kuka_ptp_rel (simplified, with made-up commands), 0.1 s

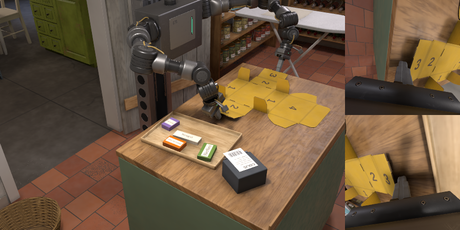R joints 99 46 -112 94 -53 23 -38, 552 -266 20, 0 45 -89, 0 -89 -45, 0. L joints 100 50 -115 89 -55 28 -46, 553 324 21, 0 -46 -89, 0 -89 46, 0. Torso joints 683. Base. Camera 1315 -1428 920, -56 63 -54, 76 65 -4

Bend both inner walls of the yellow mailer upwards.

R: PTP_REL {A1 0.60, A2 -0.52, A3 0.77, A4 0.60, A5 -0.44, A6 0.34, A7 1.36}
L: PTP_REL {A1 0.47, A2 -0.12, A3 0.88, A4 0.78, A5 -0.31, A6 0.29, A7 1.35}
